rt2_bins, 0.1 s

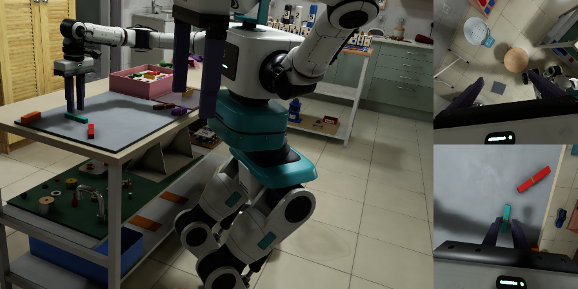R 536 -288 57, 0 0 -100, 76 65 0, 32. L 405 472 324, 0 0 -100, 0 -100 0, 128. Base. Camera 629 1069 508, -39 -84 -38, -92 38 10

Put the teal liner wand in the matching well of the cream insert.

0 128 128 125 128 128 128 192 128 128 128 128 128 128 0 128 128 128
